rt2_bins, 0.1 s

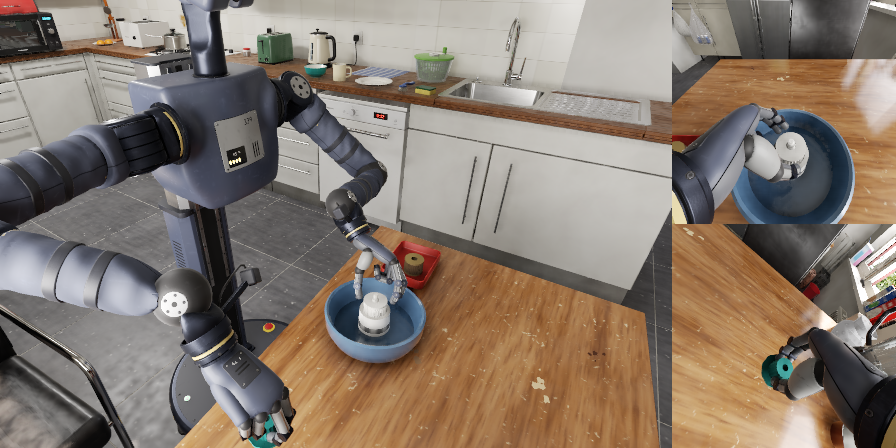R 525 -372 152, 0 0 -100, 100 3 0, 23, tips 16 27 124, 25 65 126, 6 64 125, -10 43 56, -22 42 51. L 487 8 96, 23 -53 -82, -92 -40 0, 59, tips 15 -10 125, 24 -84 126, 6 -84 125, -10 -41 64, -22 -40 58. Base. Camera 801 -591 689, -49 70 -52, 82 58 0

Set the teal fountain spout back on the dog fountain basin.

0 128 128 128 128 128 128 234 128 128 128 128 128 128 128 128 128 128 128 128 128 128 128 128 140 140 126 128 130 98 128 128 128 128 128 128 128 128 128 128 128 129 128 128 128 128 128 128
